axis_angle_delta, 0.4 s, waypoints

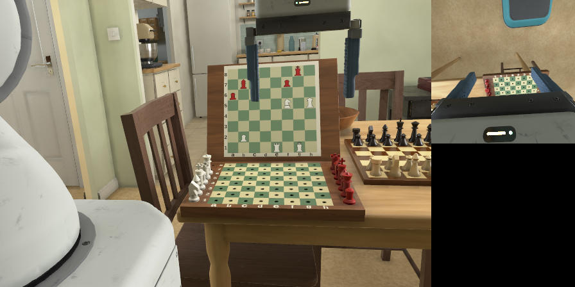R 352 -246 1010, 0 0 -100, 0 100 0, 110. Base. Camera -126 -217 1075, 95 18 -27, 17 -98 -7

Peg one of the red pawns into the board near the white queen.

position: 2.8 -1.7 -2.8; gripper: 7.0
